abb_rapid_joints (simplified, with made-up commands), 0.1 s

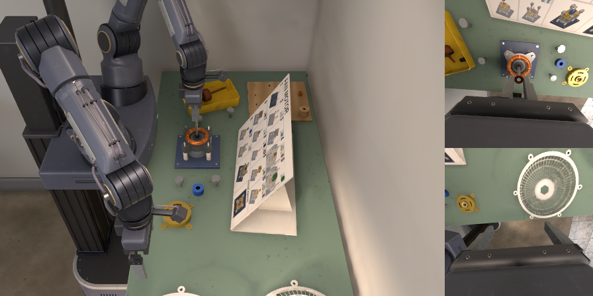R joints 21 1 -37 101 -11 62 -53, 231 -542 256, 0 0 -100, 0 -100 0, 110. L joints -41 35 2 116 -22 46 61, 314 -20 176, 0 0 -100, -1 -100 0, 19. Torso joints 580. Base. Camera 402 -1026 1086, 0 69 -73, 100 0 0
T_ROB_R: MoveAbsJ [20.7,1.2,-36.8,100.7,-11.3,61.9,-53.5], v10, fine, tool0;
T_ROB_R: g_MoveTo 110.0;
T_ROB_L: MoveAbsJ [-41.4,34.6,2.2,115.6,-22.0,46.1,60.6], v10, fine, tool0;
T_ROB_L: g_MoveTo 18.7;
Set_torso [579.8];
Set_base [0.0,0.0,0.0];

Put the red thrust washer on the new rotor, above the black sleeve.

T_ROB_L: MoveAbsJ [-41.3,35.3,2.0,115.7,-22.3,45.3,60.7], v30, fine, tool0;
T_ROB_L: g_MoveTo 0.0;
Set_base [0.0,0.1,0.0];
